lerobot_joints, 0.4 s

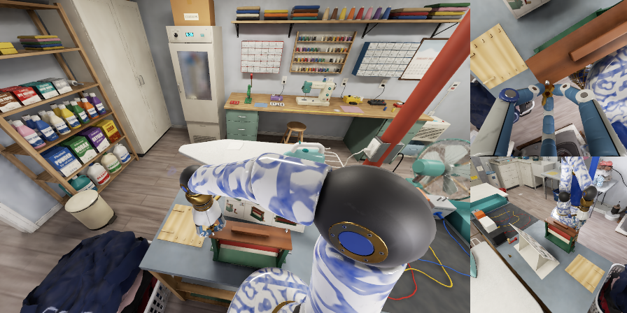R joints -14 10 44 116 -11 61 -147, 280 281 1082, 2 -8 -100, -86 -50 2, 13, tips 0 -16 146, 11 7 146, -13 8 147. Torso joints 589. Base. Camera 25 163 1625, 77 11 -63, 14 -99 0
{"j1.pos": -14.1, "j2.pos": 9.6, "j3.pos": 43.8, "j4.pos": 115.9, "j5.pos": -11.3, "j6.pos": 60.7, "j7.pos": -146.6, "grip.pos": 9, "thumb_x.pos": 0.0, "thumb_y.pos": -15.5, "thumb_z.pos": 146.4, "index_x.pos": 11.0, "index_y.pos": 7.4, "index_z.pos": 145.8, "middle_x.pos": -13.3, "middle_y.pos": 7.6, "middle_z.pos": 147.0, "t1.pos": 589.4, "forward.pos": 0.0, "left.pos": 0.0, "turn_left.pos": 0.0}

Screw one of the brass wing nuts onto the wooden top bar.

{"j1.pos": -14.8, "j2.pos": 10.6, "j3.pos": 42.8, "j4.pos": 117.7, "j5.pos": -11.6, "j6.pos": 57.6, "j7.pos": -167.0, "grip.pos": 0, "thumb_x.pos": -1.0, "thumb_y.pos": -6.4, "thumb_z.pos": 141.9, "index_x.pos": 4.8, "index_y.pos": 5.3, "index_z.pos": 142.7, "middle_x.pos": -1.3, "middle_y.pos": -3.1, "middle_z.pos": 139.2, "t1.pos": 589.4, "forward.pos": -0.1, "left.pos": 0.0, "turn_left.pos": 0.0}
